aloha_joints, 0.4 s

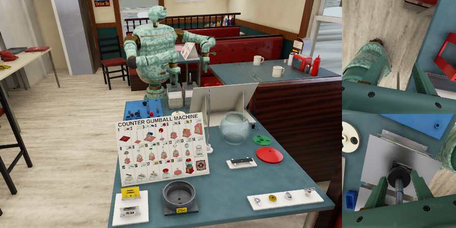R joints 81 30 -76 103 -145 121 115, 475 -115 178, 0 0 -100, -100 -7 0, 48. L joints 74 60 -70 122 118 -117 -20, 413 265 179, 0 0 -100, 87 -49 0, 56. Torso joints 302. Base. Camera 1827 -1095 778, -73 51 -46, 59 81 -4
[1.294, 1.043, -1.223, 2.130, 2.061, -2.045, -0.355, 0.51, 1.414, 0.528, -1.328, 1.791, -2.536, 2.105, 1.998, 0.43, 0.302, 0.000, 0.000, 0.000]

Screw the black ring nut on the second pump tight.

[1.293, 1.043, -1.223, 2.129, 2.060, -2.044, -0.355, 0.51, 1.443, 0.535, -1.368, 1.795, -2.488, 2.058, 1.809, 0.43, 0.302, 0.000, 0.000, 0.000]
